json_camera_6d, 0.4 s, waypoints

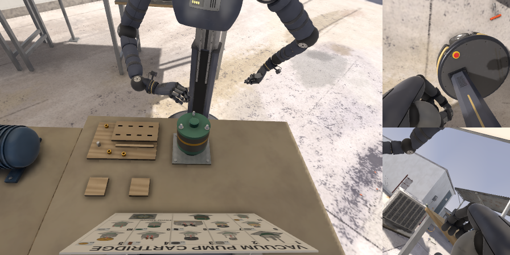R -32 -131 976, 69 61 38, 67 -35 -66, 38, tips 15 20 125, 21 73 125, 4 73 125, -12 74 122, -27 76 109. L 360 -308 1363, -98 18 13, -21 -63 -74, 0, tips 16 -49 122, 15 -60 126, 6 -43 74, -10 -40 66, -22 -39 60. Base. Camera 1490, 6 -66 -75
{"right": {"position": [-0.032, -0.131, 0.976], "rotation": [0.267, -0.710, 0.652, 0.669, -0.350, -0.655], "gripper": 0.038, "thumb": [0.015, 0.020, 0.125], "index": [0.021, 0.073, 0.125], "middle": [0.004, 0.073, 0.125], "ring": [-0.012, 0.074, 0.122], "little": [-0.027, 0.076, 0.109]}, "left": {"position": [0.360, -0.308, 1.363], "rotation": [0.057, 0.753, -0.656, -0.215, -0.632, -0.744], "gripper": 0.000, "thumb": [0.016, -0.049, 0.122], "index": [0.015, -0.060, 0.126], "middle": [0.006, -0.043, 0.074], "ring": [-0.010, -0.040, 0.066], "little": [-0.022, -0.039, 0.060]}, "base": [0.000, 0.000, 0.000]}

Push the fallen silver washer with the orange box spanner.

{"right": {"position": [-0.039, -0.066, 1.049], "rotation": [0.267, -0.710, 0.652, 0.669, -0.350, -0.655], "gripper": 0.037, "thumb": [0.015, 0.021, 0.125], "index": [0.021, 0.073, 0.126], "middle": [0.004, 0.072, 0.125], "ring": [-0.012, 0.073, 0.122], "little": [-0.027, 0.075, 0.109]}, "left": {"position": [0.353, -0.243, 1.437], "rotation": [0.057, 0.753, -0.656, -0.214, -0.633, -0.744], "gripper": 0.000, "thumb": [0.016, -0.051, 0.121], "index": [0.016, -0.058, 0.125], "middle": [0.006, -0.043, 0.074], "ring": [-0.010, -0.040, 0.066], "little": [-0.021, -0.039, 0.060]}, "base": [0.000, 0.000, 0.000]}
